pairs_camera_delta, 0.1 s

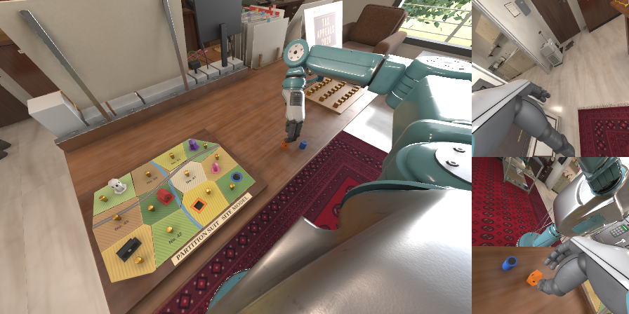R 179 -78 530, 0 62 78, -11 78 -62, 31, tips 15 24 125, 24 70 126, 7 70 126. L -390 433 -179, 0 62 78, 98 17 -13, 96, tips 15 12 123, 21 -106 124, 4 -106 125. Base. Head -39 52. Camera 438, 0 -62 -78

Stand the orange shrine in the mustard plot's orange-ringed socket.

R: position x=+0 y=+3 z=+4 rotation rx=+0.0 ry=-0.1 rz=-0.3 grip=+1 thumb thumb_x=+0 thumb_y=+0 thumb_z=+0 index index_x=+0 index_y=+0 index_z=+0 middle middle_x=+0 middle_y=+0 middle_z=+0 | L: position x=+0 y=+0 z=+0 | base forward=+0 left=+0 turn_left=+0.0
